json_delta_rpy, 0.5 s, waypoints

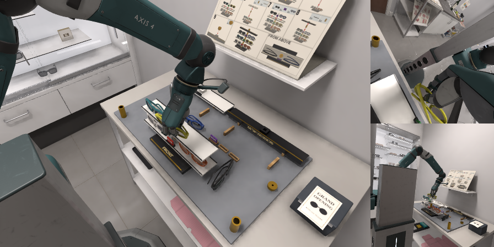R -14 -413 245, 26 -15 -95, -20 96 -20, 3, tips 15 36 124, 21 54 125, 4 54 126. Base. Camera -371 -162 712, 55 -44 -71, -65 -76 -3

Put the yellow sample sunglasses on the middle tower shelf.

{"arm": {"position": {"x": 2.1, "y": 0.0, "z": 0.3}, "rotation": {"roll": 0.0, "pitch": 0.2, "yaw": 0.0}, "grip": 0.00, "thumb": {"thumb_x": 0.9, "thumb_y": 8.2, "thumb_z": -2.6}, "index": {"index_x": -0.5, "index_y": -5.1, "index_z": -1.8}, "middle": {"middle_x": -0.6, "middle_y": -3.7, "middle_z": -2.3}}, "base": {"forward": -9.3, "left": 0.0, "turn_left": 0.0}}
